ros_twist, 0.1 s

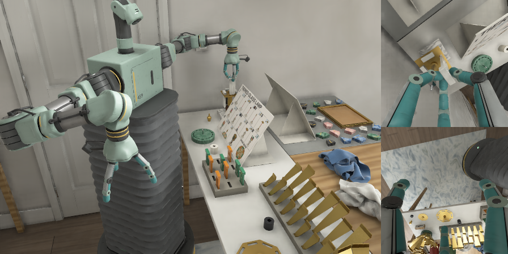R 333 -451 372, 0 0 -100, 0 100 0, 142, tips 0 -82 147, 71 41 147, -71 41 147. L 212 700 270, 7 -10 -99, 60 -79 12, 9, tips 0 19 147, 6 -7 143, -7 -7 143. Base. Camera 871 -1027 969, -42 77 -49, 88 47 -3

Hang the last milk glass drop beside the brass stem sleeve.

right_twist: {linear: {x: 0.000, y: 0.000, z: 0.000}, angular: {x: 0.00, y: 0.00, z: 0.00}}
right_gripper: {position: 0.142}
right_thumb: {thumb_x: 0.000, thumb_y: 0.000, thumb_z: 0.000}
right_index: {index_x: 0.000, index_y: 0.000, index_z: 0.000}
right_middle: {middle_x: 0.000, middle_y: 0.000, middle_z: 0.000}
left_twist: {linear: {x: 0.002, y: -0.008, z: -0.020}, angular: {x: 0.00, y: 0.00, z: 0.00}}
left_gripper: {position: 0.000}
left_thumb: {thumb_x: 0.000, thumb_y: 0.000, thumb_z: 0.000}
left_index: {index_x: 0.000, index_y: 0.000, index_z: 0.000}
left_middle: {middle_x: 0.000, middle_y: 0.000, middle_z: 0.000}
cmd_vel: {linear: {x: 0.000, y: 0.000}, angular: {z: 0.00}}
